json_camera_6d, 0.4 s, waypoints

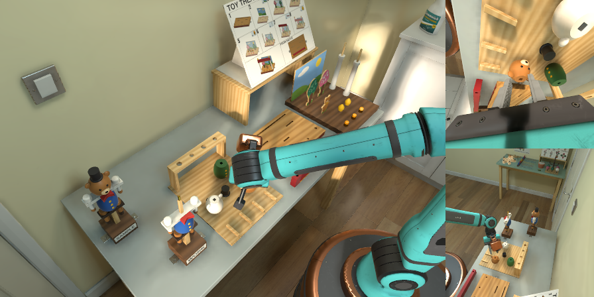R 83 104 994, 7 24 97, -99 -10 10, 34. Camera 875, 0 -69 -73
{"arm": {"position": [0.083, 0.104, 0.994], "rotation": [-0.122, 0.966, -0.227, -0.990, -0.102, 0.098], "gripper": 0.034}}

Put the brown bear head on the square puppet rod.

{"arm": {"position": [0.083, 0.104, 0.994], "rotation": [-0.116, 0.968, -0.224, -0.991, -0.097, 0.094], "gripper": 0.067}}
